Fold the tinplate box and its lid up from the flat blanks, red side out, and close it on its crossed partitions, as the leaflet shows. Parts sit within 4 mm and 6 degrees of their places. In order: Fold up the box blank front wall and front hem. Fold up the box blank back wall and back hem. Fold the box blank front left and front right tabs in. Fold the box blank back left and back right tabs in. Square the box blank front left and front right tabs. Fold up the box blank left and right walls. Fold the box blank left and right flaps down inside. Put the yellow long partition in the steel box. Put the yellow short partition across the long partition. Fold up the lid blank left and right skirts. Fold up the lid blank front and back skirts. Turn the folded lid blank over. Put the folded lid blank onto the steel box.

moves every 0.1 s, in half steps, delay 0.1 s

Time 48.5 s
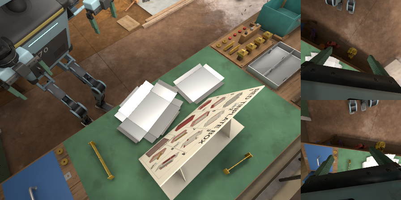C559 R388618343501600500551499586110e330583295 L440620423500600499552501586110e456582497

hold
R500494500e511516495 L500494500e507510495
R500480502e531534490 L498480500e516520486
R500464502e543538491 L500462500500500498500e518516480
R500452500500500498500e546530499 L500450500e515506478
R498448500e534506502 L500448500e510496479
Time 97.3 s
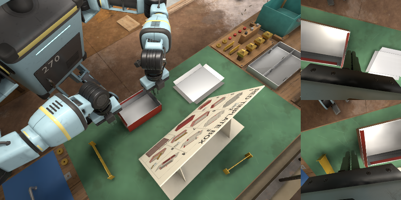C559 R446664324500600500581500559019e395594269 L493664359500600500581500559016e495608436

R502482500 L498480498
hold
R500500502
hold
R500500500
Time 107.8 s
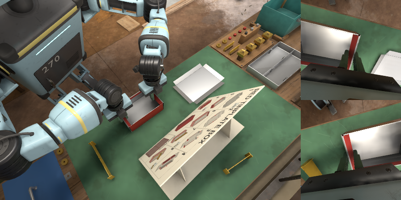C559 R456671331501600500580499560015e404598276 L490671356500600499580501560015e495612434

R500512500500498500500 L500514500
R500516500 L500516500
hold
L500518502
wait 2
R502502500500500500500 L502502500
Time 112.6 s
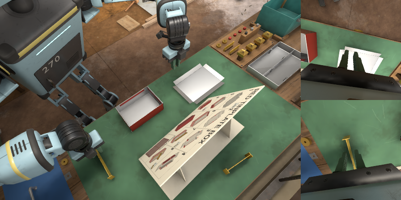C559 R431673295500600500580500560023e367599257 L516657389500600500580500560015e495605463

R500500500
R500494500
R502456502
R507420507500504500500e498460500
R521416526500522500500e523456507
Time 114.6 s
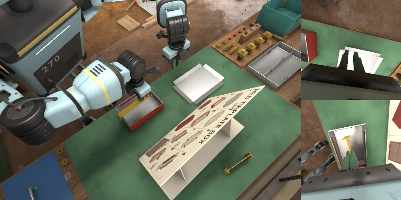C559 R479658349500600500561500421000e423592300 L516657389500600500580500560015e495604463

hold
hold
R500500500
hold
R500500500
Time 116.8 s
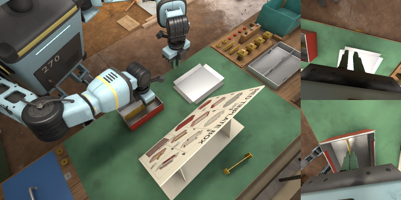C559 R480673349501600500560500420000e423600300 L516657389500600500580500560015e495604463

R500494500 L473500594
R500460500 L466500617
R500422502 L466500617
R502406498 L465498615500500502500
R500406498 L465500613
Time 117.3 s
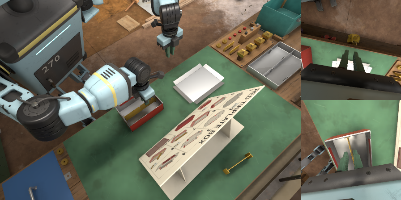C559 R480665349501600500560500420016e423596300 L509657411501600499580499560015e488604485

R500408500500500502500 L465500613
R500414502 L468500607
R500448502 L480500565
R500484500 L492500521
hold
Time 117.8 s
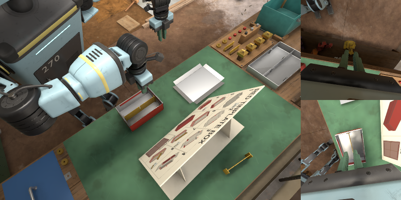C559 R479643350500600500560500420016e421585299 L501657438501600499580500560015e470601509

R502500498
hold
hold
hold
R500500500 L500500500
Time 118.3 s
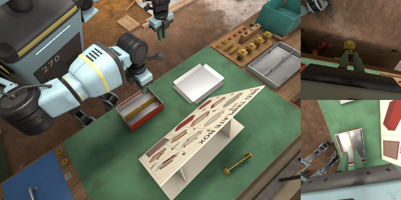C559 R480643349500600500560500420016e421585299 L501657438500600500580500560015e470601509

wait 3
B500502498
B501505495
R500500502 B502508492
B502511489
B503513487
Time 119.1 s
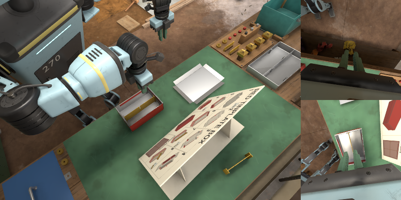C559 R480642349500600500559500419016e421584301 L503657437500600500581500559015e475601509

B503515485
B503517482
B504520480
B505522478
B505524476
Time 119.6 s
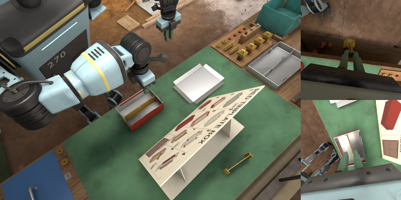C559 R483642349500600500554500416016e421584304 L512657435500600500585500553015e489601508

B506526473
B506528471
B506530470
B507532468
B508533466
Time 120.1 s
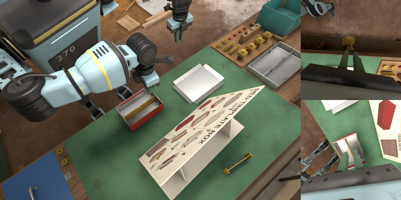C559 R487642348500600500545500411016e421584309 L524657431500600500589500545015e506601506

B508535464
B508536464
B508536463
B508537462
B508538461
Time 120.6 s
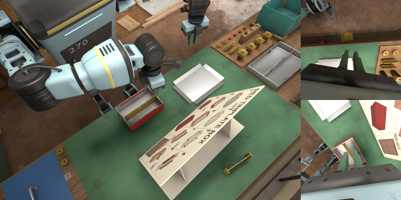C559 R493642346500600500532500405016e422584318 L542657423500600500595500531015e538601499

B509539460
B509540460
B509540459
B509540459
B509540459
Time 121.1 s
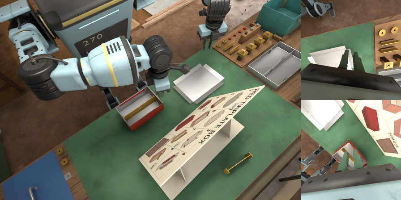C559 R498642343500600500518500402016e424584324 L557657413500600500598500518015e561601490

B509540460
B509539460
B509539461
B508538461
B508537462
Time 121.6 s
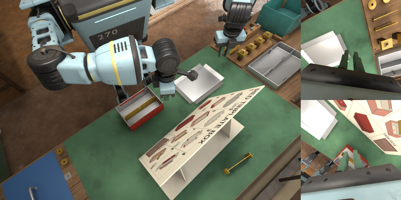C559 R504642339500600500503500400016e427584332 L573657399500600500600500503015e588601474

B508536463
B508534465
B508533466
B507532468
B506531469
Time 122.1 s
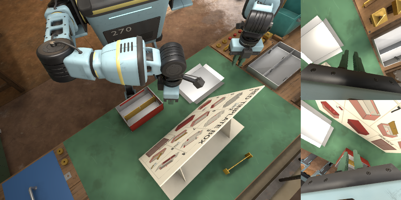C559 R508642335500600500489500401016e431584338 L584657385500600500599500489015e610601457

B506529471
B506527473
B505524475
B505522477
B504520479
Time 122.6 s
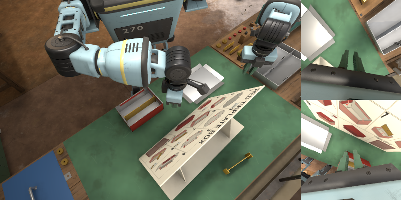C559 R511643331500600500478500402016e436584344 L593657372500600500597500478015e628601439

B504518482
B503516484
B503513487
B502510489
B501508492
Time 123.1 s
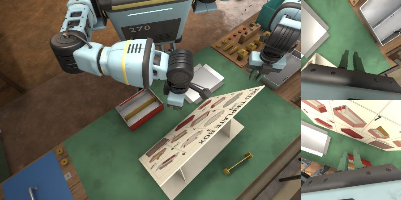C559 R513643329500600500472500404016e438584346 L596657365500600500596500472015e634601432

B501506495
B501503497
hold
hold
hold
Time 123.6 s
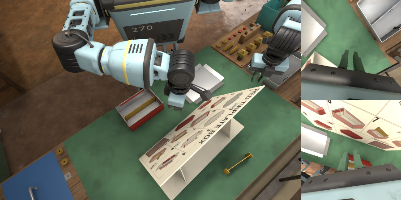C559 R513643328500600500471500404016e438584346 L597657362500600500595500470015e637601429

hold
hold
hold
hold
R466506500500470500500 L496502515506472503508
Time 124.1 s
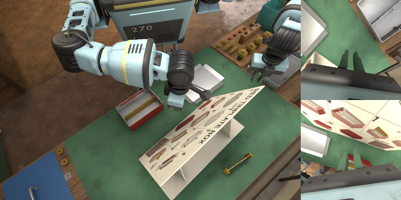C559 R513643328500600500471500404016e438584346 L597657362500600500595500470015e637601429

R431512498500438500500 L491502529513442505500
R415516496500426500500 L486502536517430504500
R417516498502426500500 L486502536517430506500
R417516498502426500500 L490504533515432506500
R419516498500426500500 L491504527515432506500
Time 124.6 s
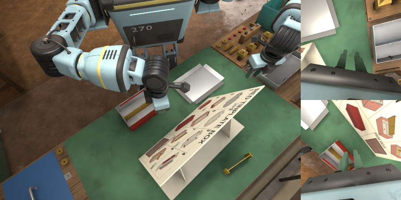C559 R492646328501600500534500406016e417588346 L595658371491599511595505530023e637600432

R417516498500426502500 L490504521517432508500
R417516498502426502500 L493504513517432510500
R419516498502426500500e428506521 L498504498516432512500
R419514498500426500500 L502504482514432514500
R417514498500426502500 L507504461512432519500
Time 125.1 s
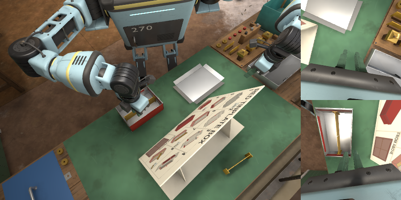C559 R470651327500600500586499449016e397591351 L593659372472595514558505582023e637600436

R417516498502424502500 L511504436513434521500
R419516498502424500500 L516504412509438523500
R419516498502426500500 L518504395505444526500e494512448
R417516498500426500500 L519504387503450524500e491512439
R417514498500426500500 L514504381503454522500e486518431
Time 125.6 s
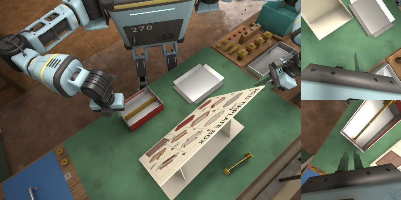C559 R448655327501600500599500517016e379594361 L597660349447585499504504600023e636603425

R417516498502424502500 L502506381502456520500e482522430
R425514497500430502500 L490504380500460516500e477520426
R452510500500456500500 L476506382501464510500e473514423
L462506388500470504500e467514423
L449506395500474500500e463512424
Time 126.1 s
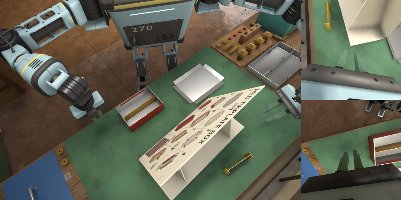C559 R432658327500600500580500560016e369596369 L595661320440578482471500596023e631608408

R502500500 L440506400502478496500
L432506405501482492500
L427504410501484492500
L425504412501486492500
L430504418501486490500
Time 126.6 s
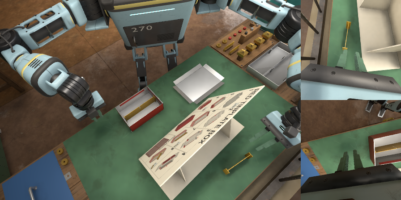C559 R433658327500600500580500560016e369596369 L576663292447580473452499588023e614610383

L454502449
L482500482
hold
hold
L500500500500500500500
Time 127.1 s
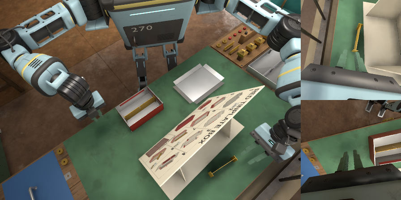C559 R433657327500600500580500560016e369596369 L570663285451582471449500586023e608610377

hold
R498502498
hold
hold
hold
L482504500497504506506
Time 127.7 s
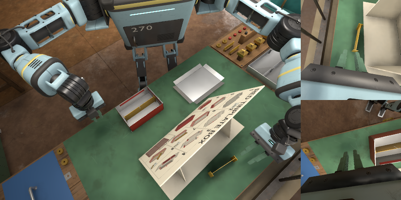C559 R432658326500600500580500560016e369596369 L570663285451582471449500586023e608610377

L466510500492510515500
L458514501490512519500e497522504
L460514499490510517500
L463520492493506511500
L466528488
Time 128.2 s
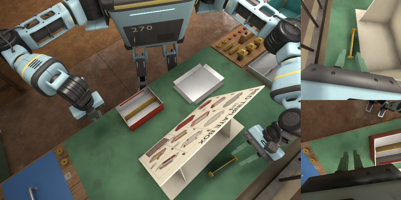C559 R432658326500600500580500560016e369596369 L561666285438573470456500590029e606616377

R500500498 L474524487
L485516492
R500500500 L495506495
L498502498
hold
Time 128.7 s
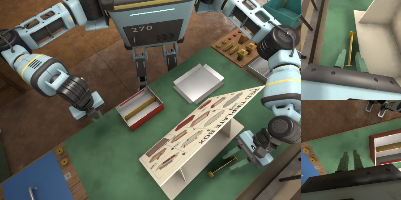C559 R432658326500600500580500560016e369596369 L556670283438572470456500590029e603618375

L500500500500500500470
hold
hold
hold
L502498502
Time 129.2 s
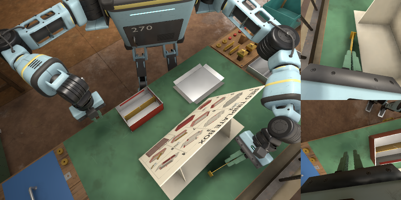C559 R432658326500600500580500560016e369596369 L556670283438572470456500590000e603618375

L509488505
L517478510
L534476516
L545482519
L532492512
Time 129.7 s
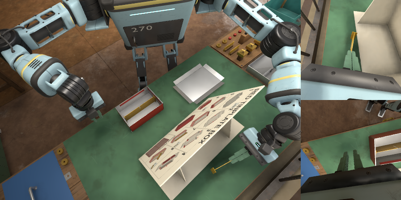C559 R432658326500600500580500560016e369596369 L560667285438572469456500590000e606616377

L509498505
hold
hold
L538494528502502498500
L577486555502504498500
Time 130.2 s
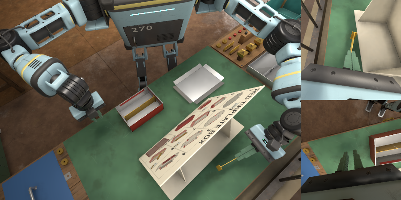C559 R432658326500600500580500560016e369596369 L564665287438572470457500590000e611615381

L594482565502504498500e560480561
L590482566502504498500
L585482568502506496500
L578484577503508496500
L567482587502512496500
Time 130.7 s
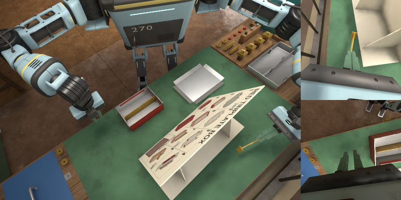C559 R432658326500600500580500560016e369596369 L586661303439574473460500592000e623612394

L550482597502518496500
L525482604502524496500
L499482609501528494500e529476573
L477486610501530494500e524472570
L462488607502532496500
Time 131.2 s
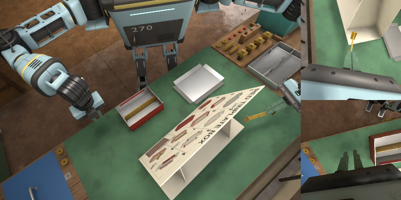C559 R432658326500600500580500560016e369596369 L596656332440578486479502598000e634605419

L452490604502532496500
L445488599502532496500
L437490596502534496500
L430492591502534498500
L423492584502534498500
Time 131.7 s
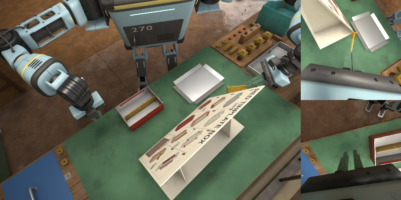C559 R432658326500600500580500560016e369596369 L582654360442581504509502600000e637602431

L416490574502534498500
L409490561502534500500
L401492546502534502500
L395494531502534502500e484514417
L393494515504530502500e474518396
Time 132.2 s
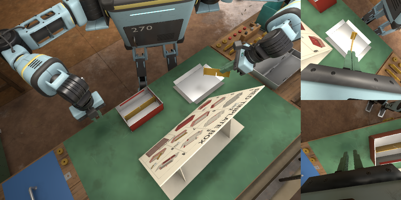C559 R432658326500600500580500560016e369596369 L558652377447582522539500592000e635604421

L393494497504528503500
L393498485504526503500
L398498472502522504500
L401498462503518506500
L402498455505516507500e417516399
